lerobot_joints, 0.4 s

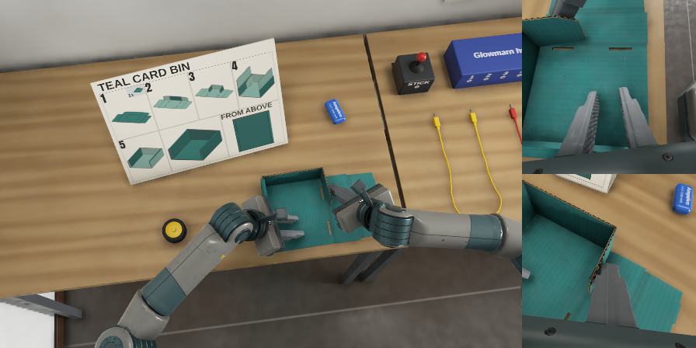R joints 74 26 -74 110 -136 82 58, 699 -19 845, 60 23 -76, 36 -93 0, 0. L joints 66 40 -61 103 -91 73 -25, 629 92 819, 10 -58 -81, -99 -17 0, 28. Torso joints 561. Base. Camera 308 228 2096, 35 -6 -94, -16 -99 0
{"right_j1.pos": 73.5, "right_j2.pos": 25.9, "right_j3.pos": -73.6, "right_j4.pos": 109.8, "right_j5.pos": -135.5, "right_j6.pos": 81.6, "right_j7.pos": 57.6, "right_grip.pos": 0, "left_j1.pos": 65.6, "left_j2.pos": 40.1, "left_j3.pos": -61.2, "left_j4.pos": 102.7, "left_j5.pos": -91.3, "left_j6.pos": 72.7, "left_j7.pos": -24.6, "left_grip.pos": 22, "t1.pos": 561.0, "forward.pos": 0.0, "left.pos": 0.0, "turn_left.pos": 0.0}

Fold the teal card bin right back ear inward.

{"right_j1.pos": 74.2, "right_j2.pos": 13.3, "right_j3.pos": -74.9, "right_j4.pos": 101.8, "right_j5.pos": -143.2, "right_j6.pos": 94.9, "right_j7.pos": 74.3, "right_grip.pos": 0, "left_j1.pos": 65.1, "left_j2.pos": 39.7, "left_j3.pos": -62.1, "left_j4.pos": 102.2, "left_j5.pos": -92.3, "left_j6.pos": 72.7, "left_j7.pos": -24.6, "left_grip.pos": 22, "t1.pos": 560.1, "forward.pos": -0.1, "left.pos": 0.0, "turn_left.pos": 0.0}
